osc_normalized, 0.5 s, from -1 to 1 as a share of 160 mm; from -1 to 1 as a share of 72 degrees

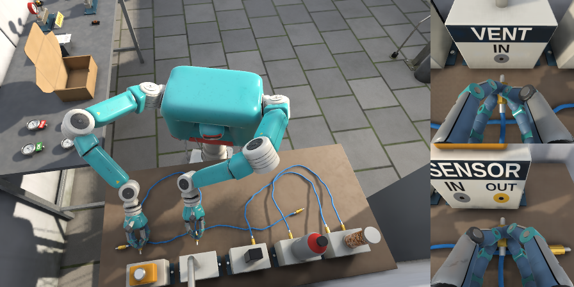R 622 -196 49, 76 24 -60, -20 -80 -57, 8, tips 0 -5 122, 6 0 123, 0 16 122, -16 0 122. L 564 10 58, 78 21 -59, 59 -56 58, 5, tips 0 2 121, 7 0 123, 0 -16 123, -16 0 122. Base. Camera 705 107 1036, -49 -7 -87, -14 99 0

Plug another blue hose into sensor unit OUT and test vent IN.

[0.097, 0.036, 0.004, 0.000, 0.000, 0.007, 1.00, 0.000, 0.000, 0.000, 0.000, 0.000, 0.000, 0.000, 0.000, 0.000, 0.000, 0.000, 0.000, 0.096, 0.037, -0.024, 0.000, 0.001, -0.008, 1.00, 0.000, 0.000, 0.000, 0.000, 0.000, 0.000, 0.000, 0.000, 0.000, 0.000, 0.000, 0.000, 0.000, 0.000, 0.000]
